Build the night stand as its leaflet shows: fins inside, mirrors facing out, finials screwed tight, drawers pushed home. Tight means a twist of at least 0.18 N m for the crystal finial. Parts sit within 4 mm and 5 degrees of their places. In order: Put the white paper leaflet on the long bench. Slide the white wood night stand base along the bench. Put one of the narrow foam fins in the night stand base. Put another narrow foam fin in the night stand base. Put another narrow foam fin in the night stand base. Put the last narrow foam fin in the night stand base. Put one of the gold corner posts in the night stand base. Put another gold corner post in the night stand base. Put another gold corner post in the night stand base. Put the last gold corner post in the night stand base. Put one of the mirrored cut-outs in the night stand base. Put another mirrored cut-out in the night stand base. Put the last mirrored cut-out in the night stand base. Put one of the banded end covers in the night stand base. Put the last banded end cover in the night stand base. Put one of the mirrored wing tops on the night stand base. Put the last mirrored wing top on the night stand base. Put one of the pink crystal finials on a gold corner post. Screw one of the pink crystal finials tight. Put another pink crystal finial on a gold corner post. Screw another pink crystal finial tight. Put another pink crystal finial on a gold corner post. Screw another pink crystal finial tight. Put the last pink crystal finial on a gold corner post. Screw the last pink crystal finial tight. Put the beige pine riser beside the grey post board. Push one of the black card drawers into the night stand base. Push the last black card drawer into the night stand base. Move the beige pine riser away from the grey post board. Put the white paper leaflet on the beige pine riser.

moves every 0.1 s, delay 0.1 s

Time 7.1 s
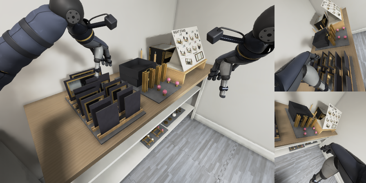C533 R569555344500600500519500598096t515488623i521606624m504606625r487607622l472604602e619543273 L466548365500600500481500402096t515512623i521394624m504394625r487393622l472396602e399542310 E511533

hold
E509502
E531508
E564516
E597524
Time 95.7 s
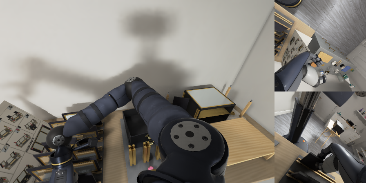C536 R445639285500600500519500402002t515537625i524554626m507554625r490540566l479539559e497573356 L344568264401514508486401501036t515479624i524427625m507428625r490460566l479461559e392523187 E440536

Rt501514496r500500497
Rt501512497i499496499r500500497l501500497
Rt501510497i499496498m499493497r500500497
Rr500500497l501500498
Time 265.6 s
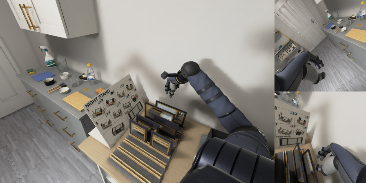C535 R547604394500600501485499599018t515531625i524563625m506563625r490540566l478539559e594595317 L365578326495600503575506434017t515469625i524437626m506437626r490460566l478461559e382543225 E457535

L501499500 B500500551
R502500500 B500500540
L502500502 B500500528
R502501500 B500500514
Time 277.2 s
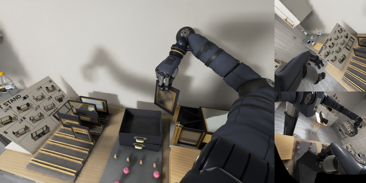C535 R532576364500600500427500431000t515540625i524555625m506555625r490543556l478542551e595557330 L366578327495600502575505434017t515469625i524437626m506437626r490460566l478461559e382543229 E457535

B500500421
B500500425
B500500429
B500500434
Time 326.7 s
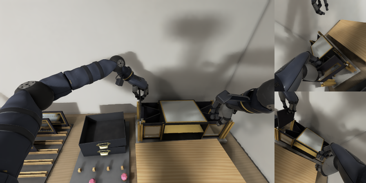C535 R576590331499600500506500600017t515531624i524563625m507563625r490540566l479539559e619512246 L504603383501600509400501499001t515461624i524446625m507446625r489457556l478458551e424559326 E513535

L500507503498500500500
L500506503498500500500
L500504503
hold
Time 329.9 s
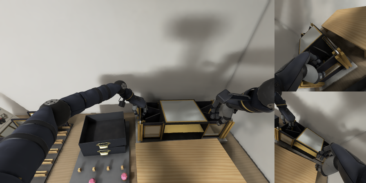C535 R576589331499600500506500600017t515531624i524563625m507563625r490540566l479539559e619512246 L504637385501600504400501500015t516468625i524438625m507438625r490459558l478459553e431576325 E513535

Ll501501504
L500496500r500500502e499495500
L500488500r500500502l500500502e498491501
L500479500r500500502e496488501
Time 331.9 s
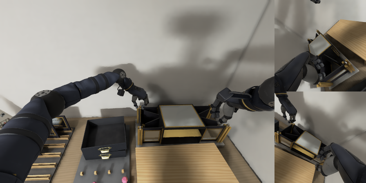C535 R576588331499600500506500600017t515531624i524563625m507563625r490540566l479539559e619511245 L504621385501600504400501500017t515469624i524437625m507437625r490460566l478461559e428567326 E513535

R500479500e500479500 L501480500e500479500
R500485500e501481502 L500485499e501482500
R500493500e501488503 L500492500e501489500
hold
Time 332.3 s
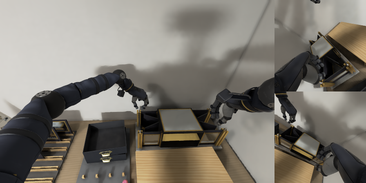C535 R576589331499600500506500600017t515531624i524563625m507563625r490540566l479539559e619512246 L504623385501600504400501500017t515469624i524437625m507437625r490460566l478461559e428568327 E513535

hold
L500500500
hold
hold
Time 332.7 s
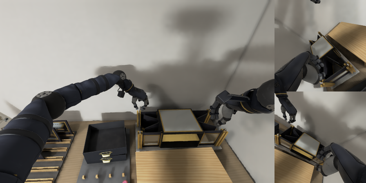C535 R576590331499600500506500600017t515531624i524563625m507563625r490540566l479539559e619512246 L504623384501600504400501500017t515469624i524437625m507437625r490460566l478461559e428568326 E513535

B500500503
B500500508
B500500515
B500500521
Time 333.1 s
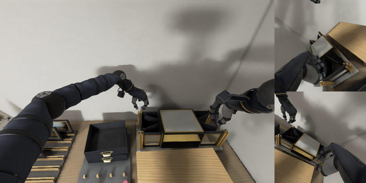C535 R576590331499600500506500600017t515531624i524563625m507563625r490540566l479539559e619512246 L504623385501600504400501500017t515469624i524437625m507437625r490460566l478461559e428568326 E513535

R498499500 L498500500 B500500527
B500500533
B500500539
R499500500 B500500544
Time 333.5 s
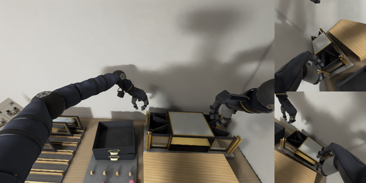C535 R575589331499600500506500600017t515531624i524563625m507563625r490540566l479539559e619512246 L504623384501600504400501500017t515469624i524437625m507437625r490460566l478461559e428568326 E513535

L499500500 B500500550
B500500555
B500500559
L499499500 B500500563
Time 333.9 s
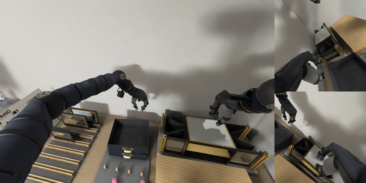C535 R575590331499600500506500600017t515531624i524563625m507563625r490540566l479539559e620512243 L503623384501600504400501500017t515469624i524437625m507437625r490460566l478461559e430568328 E513535

R499500500 L499499500 B500500568
B500500572
B500500575
R499499500 B500500578
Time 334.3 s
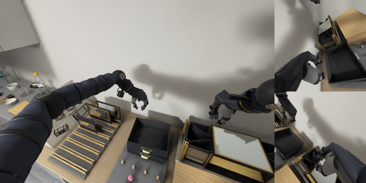C535 R575590331499600500506500600017t515531624i524563625m507563625r490540566l479539559e619512246 L503623385501600504400501500017t515469624i524437625m507437625r490460566l478461559e428568326 E513535

L499500499 B500500580
B500500582
B500500584
B500500586
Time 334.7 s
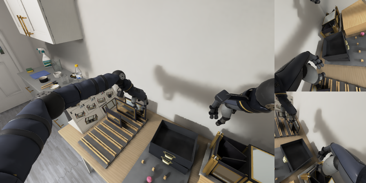C535 R575590332499600500506500600017t515531624i524563625m507563625r490540566l479539559e619511246 L503623384501600504400501500017t515469624i524437625m507437625r490460566l478461559e427568326 E513535

B500500587
B500500587
B500500587
B500500586
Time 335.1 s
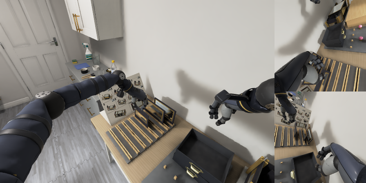C535 R575590331499600500506500600017t515531624i524563625m507563625r490540566l479539559e620511242 L503623384501600504400501500017t515469624i524437625m507437625r490460566l478461559e431568328 E513535

B500500585
B500500583
B500500581
B500500579
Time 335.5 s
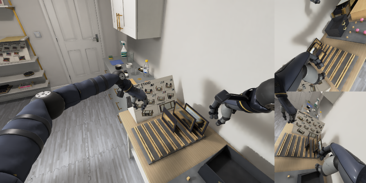C535 R575589331499600500506500600017t515531624i524563625m507563625r490540566l479539559e619511246 L503623384501600504400501500017t515469624i524437625m507437625r490460566l478461559e427568326 E513535

B500500576
B500500573
B500500569
B500500565
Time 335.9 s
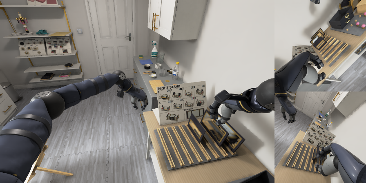C535 R575589331500600500506500600017t515531624i524563625m507563625r490540566l479539559e619511246 L503623384501600504400501500017t515469624i524437625m507437625r490460566l478461559e428568326 E513535

B500500560
L501499500 B500500555
R501500499 B500500550
B500500545
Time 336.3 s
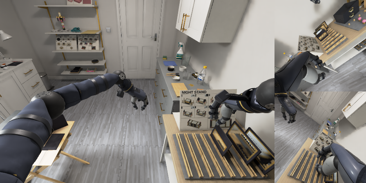C535 R575589331500600500506500600017t515531624i524563625m507563625r490540566l479539559e620511244 L503623385501600504400501500017t515469624i524437625m507437625r490460566l478461559e430568327 E513535

B500500540
L501500499 B500500534
B500500528
R501500499 B500500522
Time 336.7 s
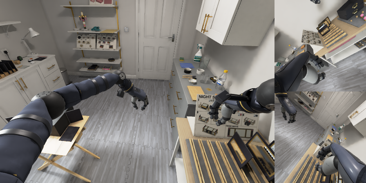C535 R575589331500600500506500600017t515531624i524563625m507563625r490540566l479539559e619512246 L504623384501600504400501500017t515469624i524437625m507437625r490460566l478461559e428568326 E513535

L501500500 B500500516
L502500500 B500500510
R501500499 B501500504
B507500500
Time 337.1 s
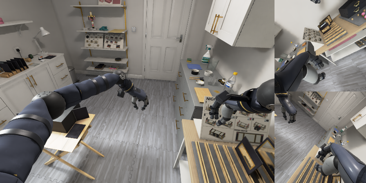C535 R576590331500600500506500600017t515531624i524563625m507563625r490540566l479539559e619512246 L504623385501600504400501500017t515469624i524437625m507437625r490460566l478461559e428568326 E513535

B517500499
B529500499
B539500499
B548500499
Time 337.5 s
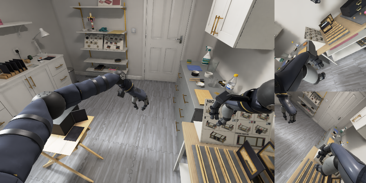C535 R576589331500600500506500600017t515531624i524563625m507563625r490540566l479539559e620512247 L504622385501600505400501500017t515469624i524437625m507437625r490460566l478461559e428568328 E513535

B555500500
B560500500
B561500500
B561500499
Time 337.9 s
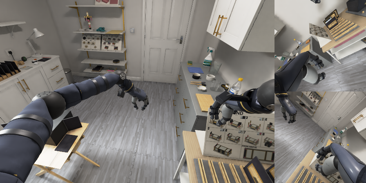C535 R576590331499600500506500600017t515531624i524563625m507563625r490540566l479539559e619512246 L504623385501600504400501500017t515469624i524437625m507437625r490460566l478461559e428568326 E513535

B558500499
B553500500
B545500500
B536500500
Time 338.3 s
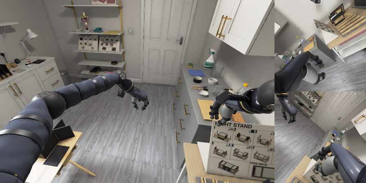C535 R575590331499600499506501600017t515531624i524563625m507563625r490540566l479539559e619512245 L504623384501600504400501500017t515469624i524437625m507437625r490460566l478461559e428568325 E513535

B525500500
L499497496 B514500500
hold
hold
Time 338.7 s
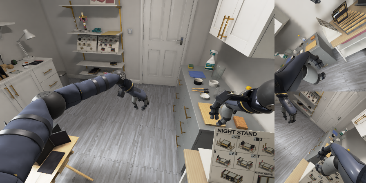C535 R575590331499600500506501600017t515531624i524563625m507563625r490540566l479539559e619512245 L504623384501600504400501500017t515469624i524437625m507437625r490460566l478461559e428568325 E513535

hold
hold
hold
hold
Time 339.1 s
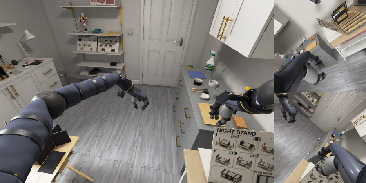C535 R576590331499600500506500600017t515531624i524563625m507563625r490540566l479539559e619512246 L504623385501600504400501500017t515469624i524437625m507437625r490460566l478461559e428568326 E513535

hold
hold
E498501
E482505
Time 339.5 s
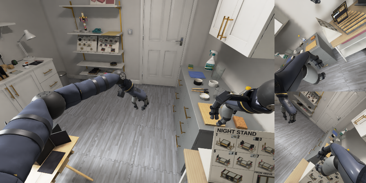C535 R575590331499600500506500600017t515531624i524563625m507563625r490540566l479539559e619512246 L504623385501600504400501500017t515469624i524437625m507437625r490460566l478461559e428568326 E513535

E454514
E419524
E390532
E373537
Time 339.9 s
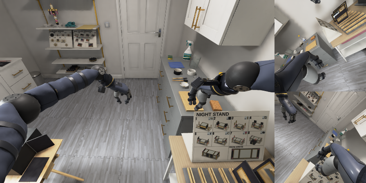C540 R544588349500600500478500598017t515531624i524563625m507563625r490540566l479539559e610510279 L461621380500600504404501472017t515469624i524437625m507437625r490460566l478461559e404566303 E497540

E372537
E387533
E417524
hold
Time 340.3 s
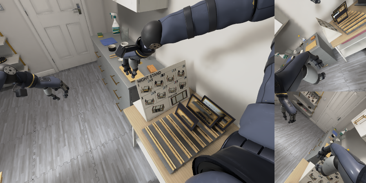C548 R481585357500600500434500575017t515531624i524563625m507563625r490540566l479539559e572507327 L393618344498600504429501430017t515469624i524437625m507437625r490460566l478461559e380563250 E469548

hold
hold
hold
hold
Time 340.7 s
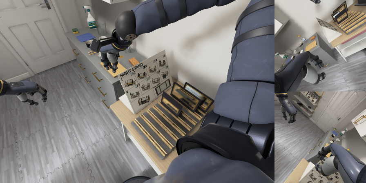C549 R472585355500600500429500570017t515531624i524563625m507563625r490540566l479539559e565507333 L385618336497600504434501425017t515469624i524437625m507437625r490460566l478461559e379563241 E465549

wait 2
R504494497500497500500t500499500
R509487492500493500500
R520483485500488500500
R532484478500484500500
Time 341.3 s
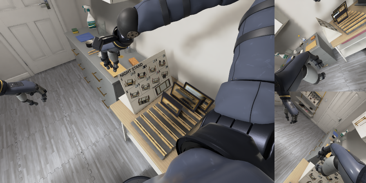C549 R474582354500600500426500567018t515531624i524563625m507563625r490540566l479539559e569507331 L385618336497600504434501425017t515469624i524437625m507437625r490460566l478461559e379563241 E465549

R544488472500480500500
R551492469500477500500
R555497471500476500500
R556502476500475499500
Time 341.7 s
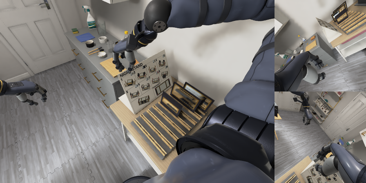C549 R491577343499600500410499544018t515530624i524563625m507563625r490540566l479539559e593520325 L385618337498600504434501425017t515469624i524437625m507437625r490460566l478461559e379563241 E465549

R554508484499474499500
R552512493499474499500e514599482
R552517504499475498500
R553522515500474498500
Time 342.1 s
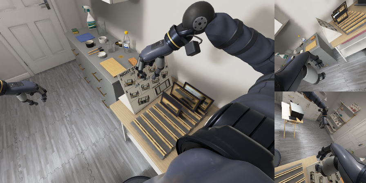C549 R516580336498600500400498504018t515530624i524563625m507563625r490540566l479539559e608571314 L385618336497600504434501425017t515469624i524437625m507437625r490460566l478461559e379563241 E465549

R550527524500475498500
R547532531500477498500
R541536534500478498500
R536540535500480499500
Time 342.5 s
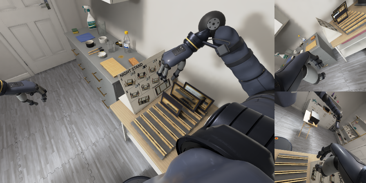C549 R537592347499600500405499469018t515530624i524563625m507563625r490540566l479539559e607583310 L385618336497600504434501425017t515469624i524437625m507437625r490460566l478461559e379563241 E465549

R531545533500483499500e501492504
R527550530500485499500
R522554525500487498500
R516557519501489499500
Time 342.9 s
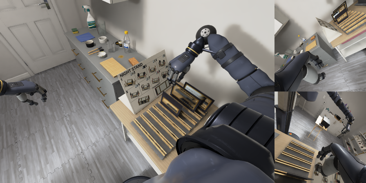C549 R549612360499600499416499446018t515530624i524563625m507563625r490540566l479539559e607580312 L385618336497600504434501425017t515469624i524437625m507437625r490460566l478461559e379563241 E465549

R510557513501491499500
R505553507501494500500
R502543503501497500500
R501531500
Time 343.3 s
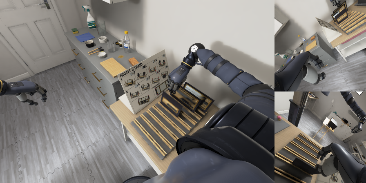C549 R553633365500600499422499437018t515530624i524563625m507563625r490540566l479539559e603584314 L385618336497600504434501425017t515469624i524437625m507437625r490460566l478461559e379563241 E465549

R500517499
R500507499
hold
hold
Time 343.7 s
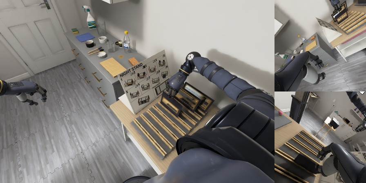C549 R553642365500600500423500437018t515530624i524563625m507563625r490540566l479539559e602588313 L385618336497600504434501425017t515469624i524437625m507437625r490460566l478461559e379563241 E465549

hold
hold
R501507500
R501515500
R500520500
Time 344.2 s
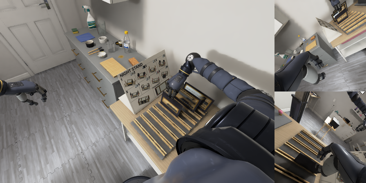C549 R554644365500600500423500437018t515530624i524563625m507563625r490540566l479539559e601589313 L385618336497600504434501425017t515469624i524437625m507437625r490460566l478461559e379563241 E465549

R500521501
R500520500
R500516500
R500509499
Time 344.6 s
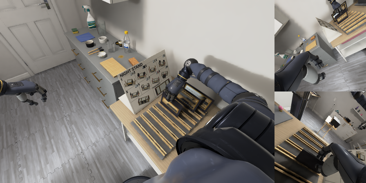C549 R554654365500600500423500437018t515530624i524563625m507563625r490540566l479539559e599593313 L385618336497600504434501425017t515469624i524437625m507437625r490460566l478461559e379563241 E465549

R500503500
hold
Rt500503500i500496500m500496500
Rt500504500m500495500
Ri500495500m500495500
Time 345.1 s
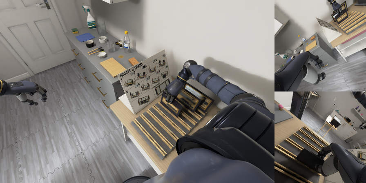C549 R554655365500600500423500437017t515531624i524562625m507562625r490540566l479539559e598594313 L385618336497600504434501425017t515469624i524437625m507437625r490460566l478461559e379563241 E465549

Rt500503500i500495500m500495500
Rt500503500i500495500m500495500
Rt500503500i500495500m500495500
Rt500503500i499495500m500495500
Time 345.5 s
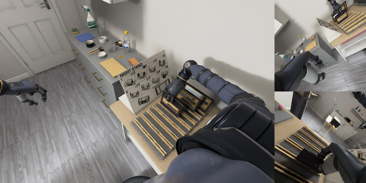C549 R554655365500600500423500437005t515536624i524555625m507555625r490540566l479539559e598594313 L385618336497600504434501425017t515469624i524437625m507437625r490460566l478461559e379563241 E465549

Rt500501500i499499500m500499500
Rt500505499i499499499m499499499r500500499l500500499
Rt501509497i499498498m499497498r500500497l500500497
hold
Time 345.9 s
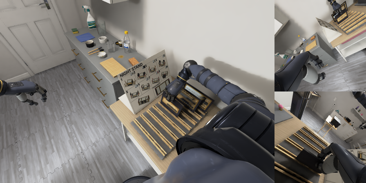C549 R554655365500600500423500437002t515536624i523554625m506553626r490540565l479539559e598594313 L385618336497600504434501425017t515469624i524437625m507437625r490460566l478461559e379563241 E465549

Ri499495499m500495498r500500497l501500497
Rr500500497
Rr500500497l501501498
Rt501508498r500500497l500500498
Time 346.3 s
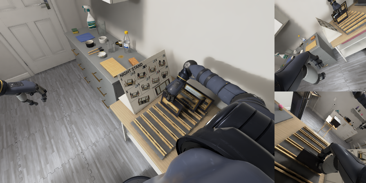C549 R554655365500600500423500437001t515537624i523553626m506553625r490540561l479539555e598594313 L385618336497600504434501425017t515469624i524437625m507437625r490460566l478461559e379563241 E465549

R500498500
R500490500i500497499r500501497l500500498
R500480500
R500465500
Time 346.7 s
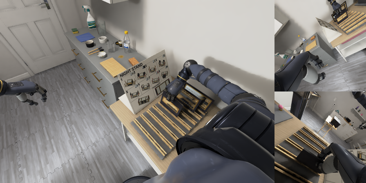C549 R554652365500600500423500437001t515537624i524553626m506553625r491541558l479539553e600592313 L385618336497600504434501425017t515469624i524437625m507437625r490460566l478461559e379563241 E465549

R500452499t500508497r499501499l500501499
R500442499e513472504
R500440499e511471505
R500441499r500501499l500501499e508472506
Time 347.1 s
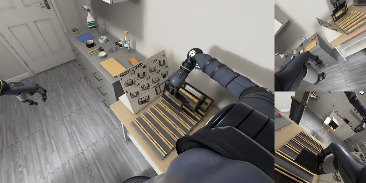C549 R554634365500600501423500437001t515537624i524553626m506553625r490542557l479540552e604584314 L385618336497600504434501425017t515469624i524437625m507437625r490460566l478461559e379563241 E465549

R500447499e508467506
R500460500e507471504
R500473500
R500487500
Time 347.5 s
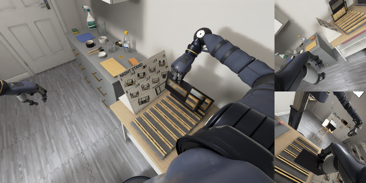C549 R554610365500600501423500437001t515537624i524553626m506553625r490542556l478541551e607570316 L385618336497600504434501425017t515469624i524437625m507437625r490460566l478461559e379563241 E465549

hold
hold
hold
hold
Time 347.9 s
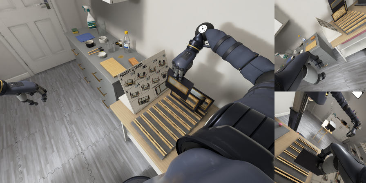C549 R554608365500600500423500437001t515537624i524553626m506553625r490542556l478541551e607570316 L385618336497600504434501425017t515469624i524437625m507437625r490460566l478461559e379563241 E465549

B497500500
B489500500
B476500500
B464500500
